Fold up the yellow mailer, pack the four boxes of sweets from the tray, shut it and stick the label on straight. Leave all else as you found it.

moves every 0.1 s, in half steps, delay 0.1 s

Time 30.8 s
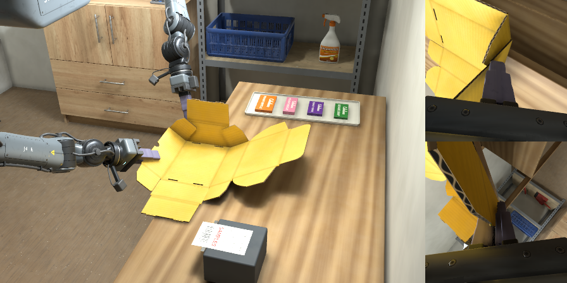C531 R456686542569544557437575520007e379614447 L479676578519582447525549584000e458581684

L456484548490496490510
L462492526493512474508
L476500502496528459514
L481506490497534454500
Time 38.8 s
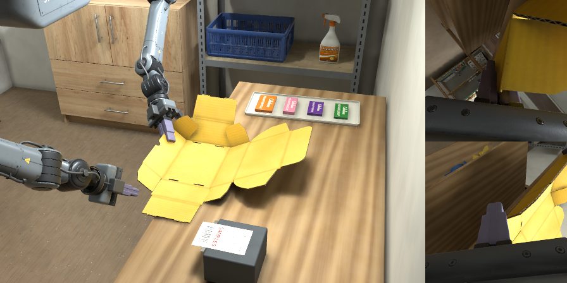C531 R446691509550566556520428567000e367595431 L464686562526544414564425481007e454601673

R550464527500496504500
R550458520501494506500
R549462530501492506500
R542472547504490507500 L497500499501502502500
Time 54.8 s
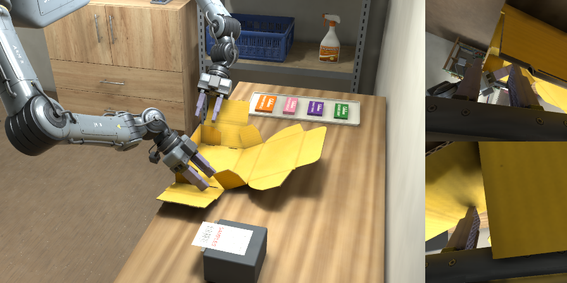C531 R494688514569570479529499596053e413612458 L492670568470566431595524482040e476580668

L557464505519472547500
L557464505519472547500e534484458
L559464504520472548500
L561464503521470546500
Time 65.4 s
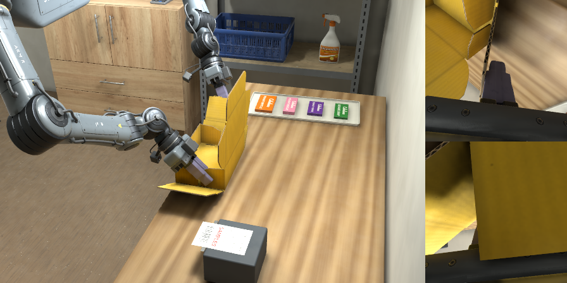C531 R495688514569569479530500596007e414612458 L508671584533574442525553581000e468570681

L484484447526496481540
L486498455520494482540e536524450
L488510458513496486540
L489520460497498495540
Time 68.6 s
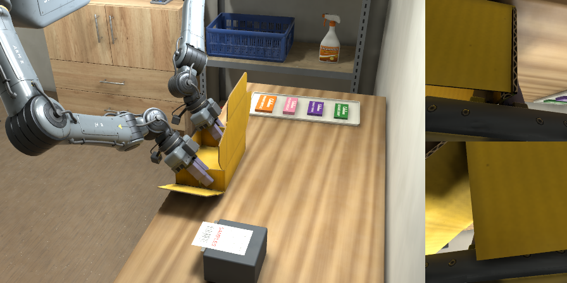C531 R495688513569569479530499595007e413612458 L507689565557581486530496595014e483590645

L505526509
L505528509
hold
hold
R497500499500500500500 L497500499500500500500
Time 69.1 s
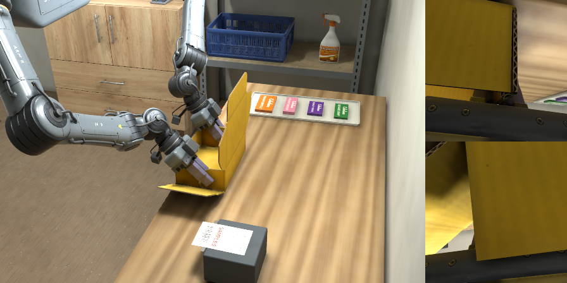C531 R495688513569569479530499595007e413612458 L507689565557581485530496595014e483591645

hold
L500502500
hold
hold
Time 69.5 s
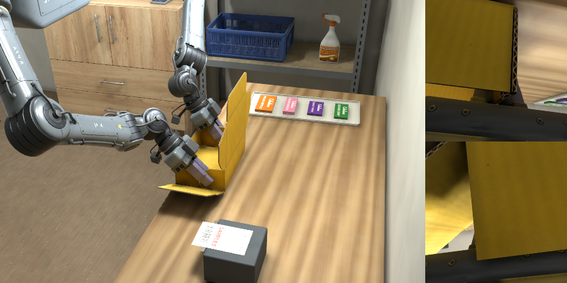C531 R495688513569569479530499595007e413612457 L506688564556581484531498595013e483591645

hold
R500500500500500500500 L500500500500500500500
hold
hold
hold
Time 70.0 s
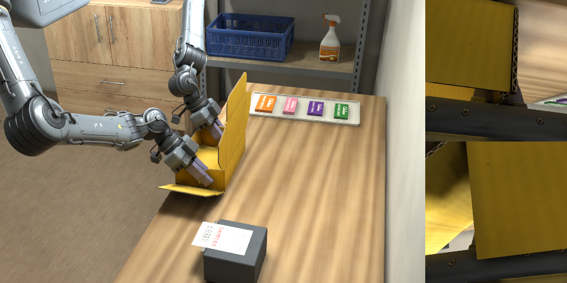C531 R495688513569570479530499595007e413612457 L506688564556581483531498595013e483590646

R500500500500500500518 L500502500502500499510
hold
hold
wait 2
L500500500502500499493
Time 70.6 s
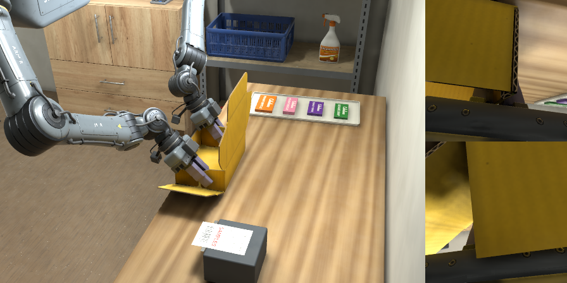C531 R495687513569570479530499595016e413612457 L506688564556581483530499595014e483590646

hold
L501500502
hold
hold
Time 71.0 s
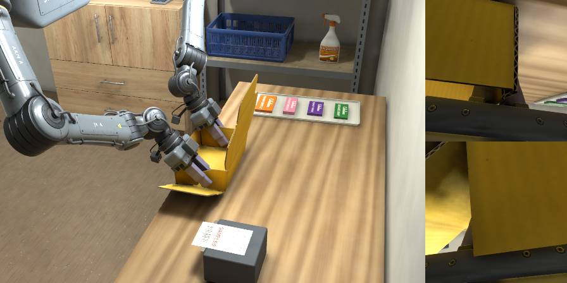C531 R495687513568570479530499595025e413612457 L506688564556581484531498595015e483590645

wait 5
L502498499
hold
L500500500
hold
L500502500
L502518503
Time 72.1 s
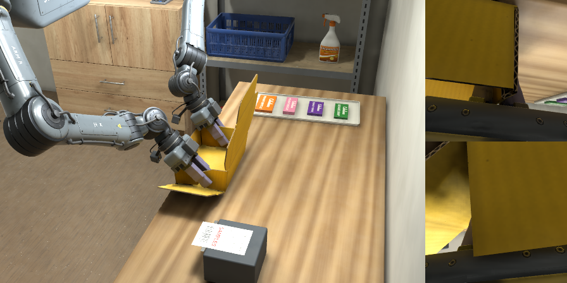C531 R495687513568570480530499595025e413612457 L507688564556581484531498595015e483590646

L504534507
L504534507
L504534507
L504532507
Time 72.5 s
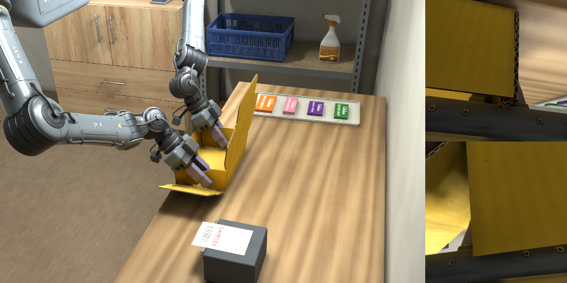C531 R495687513568570480530499595025e413612457 L507690564555582483530499595015e482591645

hold
hold
hold
hold
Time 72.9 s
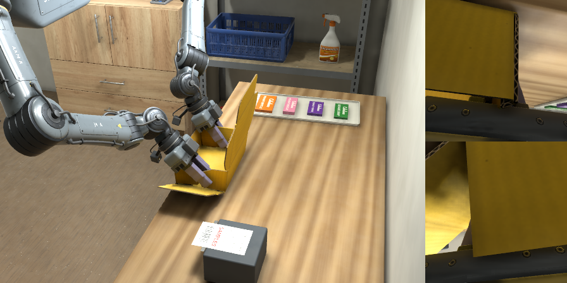C531 R495687513568570480530499595025e413612457 L506690564554583484530499595015e482592645

hold
L508518507
L508508507501500493495
L508500507
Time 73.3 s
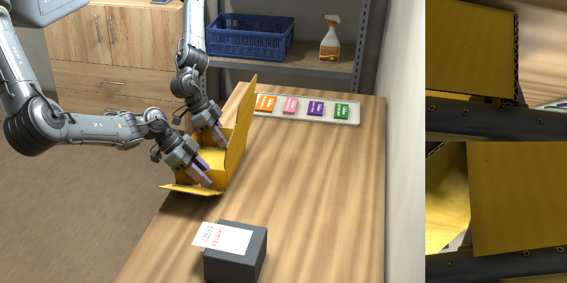C531 R495687513568570479530499595025e413612457 L506690564553583484530499595015e482592646

L508494507
L507496505498502492504e511484496
L505498504500502496504
hold
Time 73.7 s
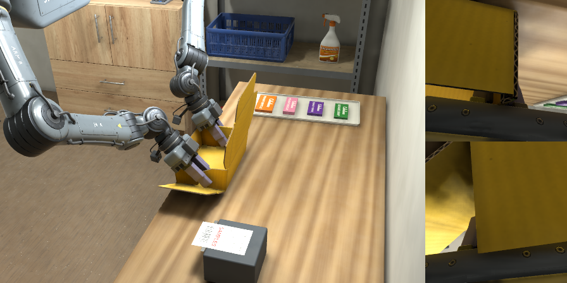C531 R495687513568570479530499595025e413612457 L507689565555582483530499595013e483591646

hold
hold
L502502503
L502506503
L502510503
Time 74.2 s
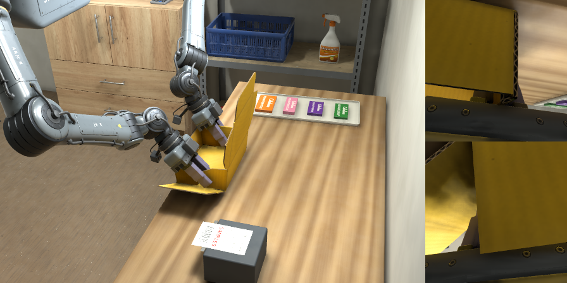C531 R495687513568570479530499595025e413612457 L507689565555582483530499595013e483590646

L501514502
L501518502
L501520502
L499522503
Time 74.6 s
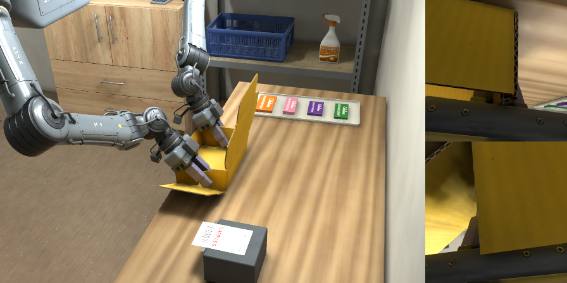C531 R495687513568570479530499595025e413612457 L507690565554583484531499595013e482591646

hold
hold
hold
L499526503
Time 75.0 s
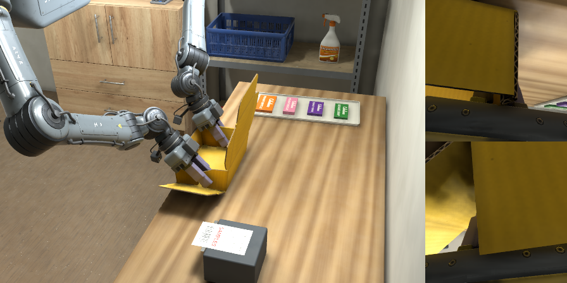C531 R495687513568570480530499595025e413612457 L507690565554582484531499595013e482591646

L499530503
L499534503
L499538503
hold
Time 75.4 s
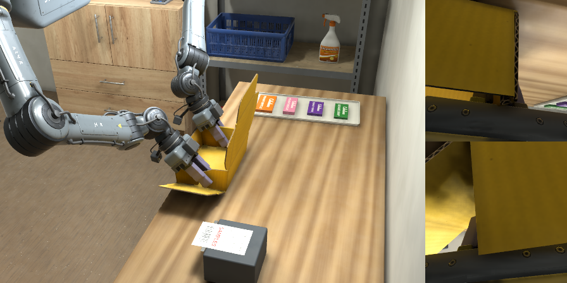C531 R495687513568570480530499595025e413612457 L507690565555582484530499595014e482591646

hold
hold
hold
hold
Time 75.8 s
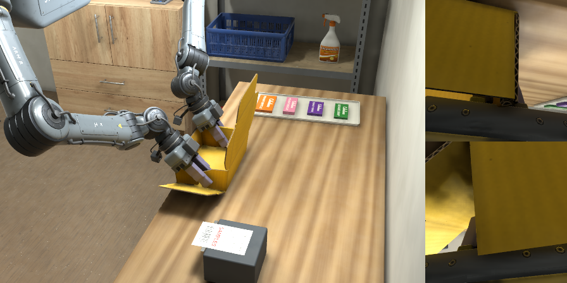C531 R495687513568570480530499595025e413612457 L507690565555582484530499595014e482591646

L499536503
hold
hold
L499536503502500495509
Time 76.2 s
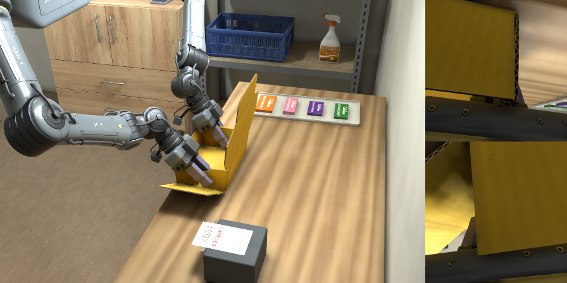C531 R495687513568570480530499595025e413612457 L507690565555582484530499595014e482591646

L499538503
hold
hold
hold
L501536502
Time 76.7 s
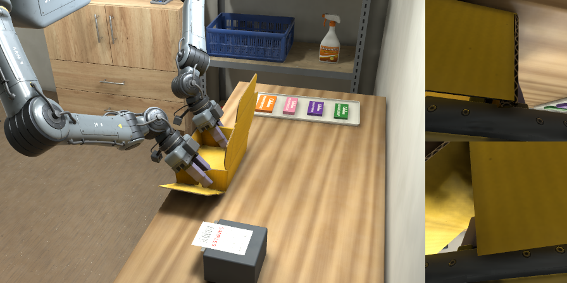C531 R495687513568570480530499595025e413612457 L507691565554583484530499595014e482592646

hold
hold
hold
L501524502501500490500
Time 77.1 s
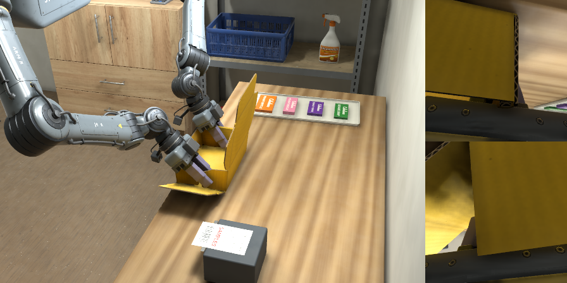C531 R495687513568570479530499595025e413612457 L507691565553583484530499595014e482592646

L502512503503502489504
L502502503506502490500e509494483
L503494505508500489500
L503494505509500491500
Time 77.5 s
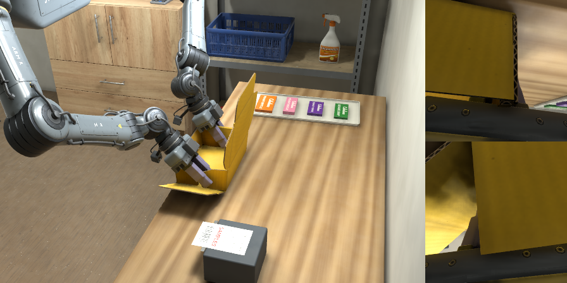C531 R495687513568570479530499595025e413612457 L507691565554583485531497595015e482592645

L503496505511500491500
hold
hold
hold
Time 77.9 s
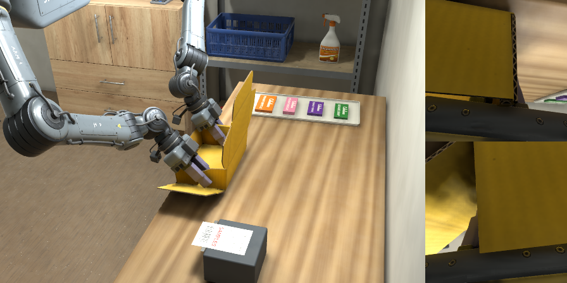C531 R495687513568570479530499595025e413612457 L507689565557581487531493595014e483592645

hold
L503510505
L503518505
L504520503
L504522503508498493504
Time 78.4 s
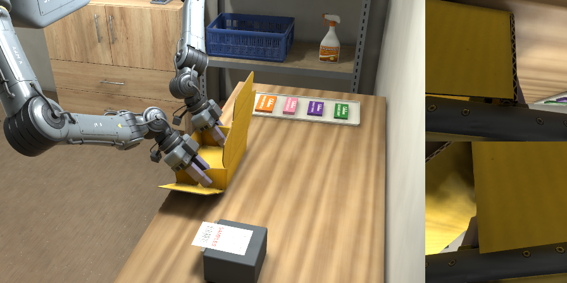C531 R495687513568570479530499595025e413612457 L507690565556582487532494595015e483592644

L502526503507498492500
L501528502
L501532502
L501534502
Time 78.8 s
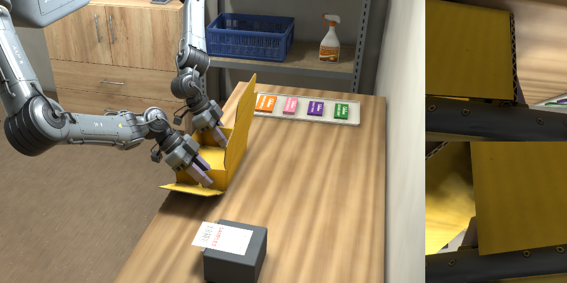C531 R495687513568570480530499595025e413612457 L507691565555583487532493595015e482593644

hold
hold
hold
L499536503506498490510
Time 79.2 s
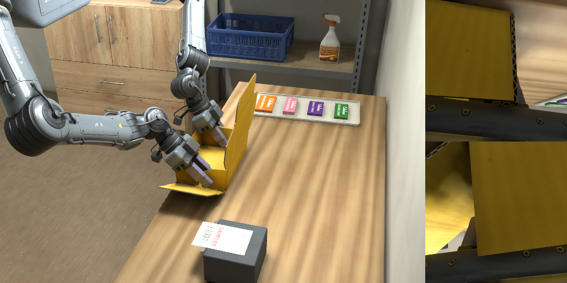C531 R495687513568570480530499595025e413612457 L507691565555583487532493595015e482593644

hold
L499538503
hold
L500538500
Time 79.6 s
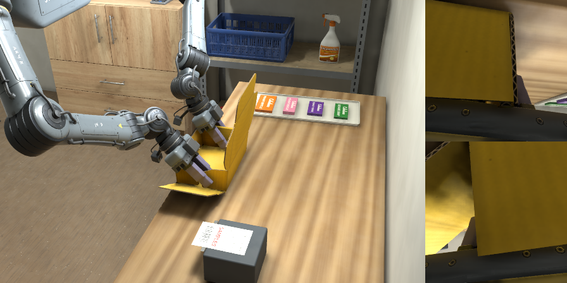C531 R495687513568570480530499595025e413612457 L507691566555583488532492595025e482593644

L500540500501498490494
hold
hold
hold
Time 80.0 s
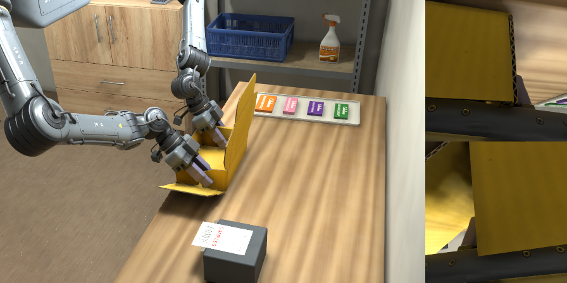C531 R495687513568570480530499595025e413612457 L507691566554583489532492594023e481594644

L500540500502498487496
hold
hold
hold
L501526502
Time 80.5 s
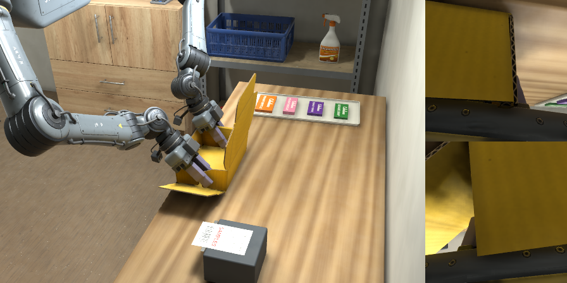C531 R495687514568570480530499595025e413612457 L507691566554583489532492594017e481594644

L501512502502498487508e512494480
L503498501500498488500e513488486
L503486501
L503480501499498489500
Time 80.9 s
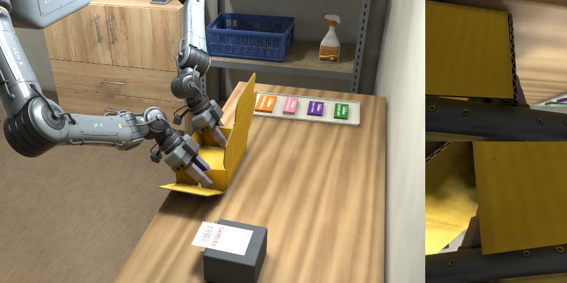C531 R495687513568570479530499595025e413612457 L507690566554583489532492594017e482593645

L502480499498498492500
L502488499498498497500
hold
L500500500
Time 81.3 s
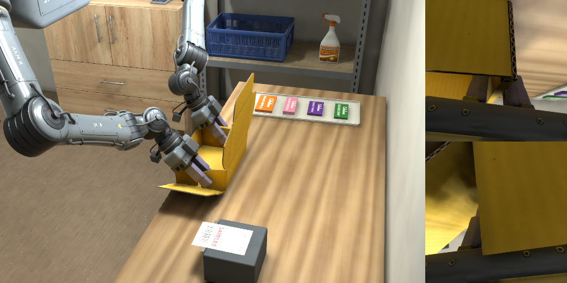C531 R495687513568570479530499595025e413612457 L507687566557581489531492595025e482591646

hold
hold
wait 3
L500504500
hold
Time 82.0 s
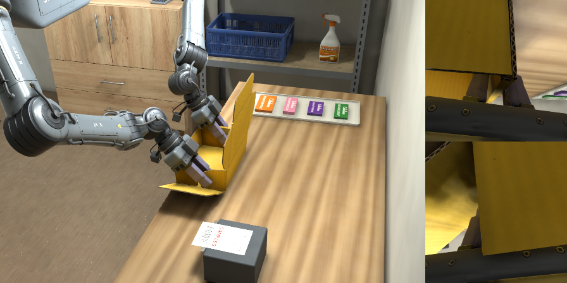C531 R495687513568570479530499595025e413612457 L507686566558581489530492595025e482591646

hold
hold
R493482504495500496500 L503508498500500500494
R483462507 L509516495497502499500
R482450508 L506518494
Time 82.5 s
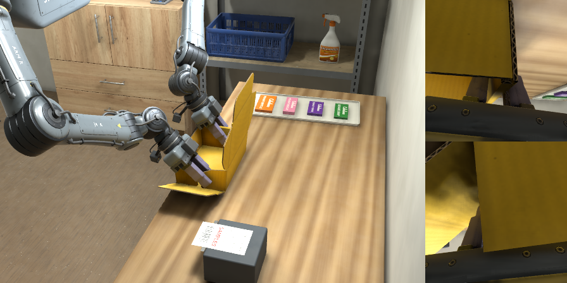C531 R494686513569569478530500595025e414611457 L508687566558581489530491595025e482592645

R481448499504498500494 L502516499500500500500
R480450468525496495500e438476429 L497510499
R475454434545492491500e379462393
R471452415553490489500e367436388 L499508498
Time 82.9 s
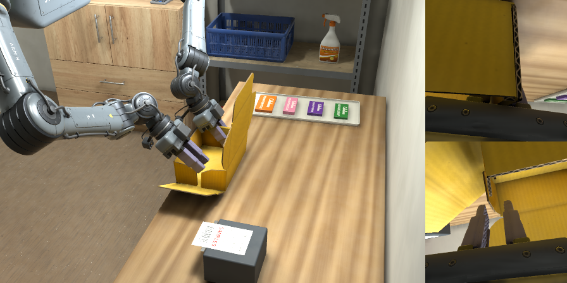C531 R490674512571569485529492596025e410606448 L509690565557581488531492595019e483592644

R470450416558488489494e384412402
R469454419559488490500e402402422
R468466417556488494496 L500506500501500497494
R466512423547486506500
